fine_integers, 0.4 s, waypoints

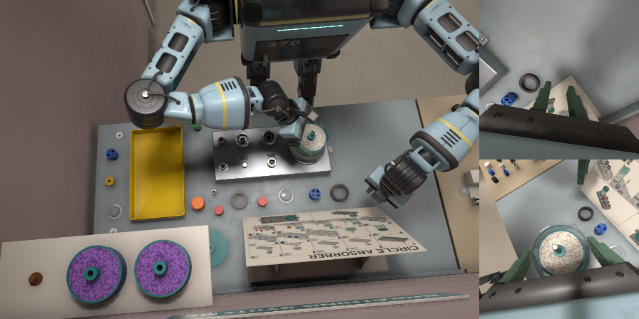R 361 11 148, 22 59 -78, 94 -35 0, 105. L 540 184 92, 0 0 -100, 77 64 0, 31. Base. Camera 736 -205 1133, -31 0 -95, 7 100 -2
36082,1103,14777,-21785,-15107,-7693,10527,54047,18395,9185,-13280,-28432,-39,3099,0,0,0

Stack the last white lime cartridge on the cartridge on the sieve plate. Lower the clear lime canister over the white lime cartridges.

36082,1109,14776,-21779,-15110,-7700,10878,54043,18401,9191,-13280,-28433,-40,3099,-16,-1,1
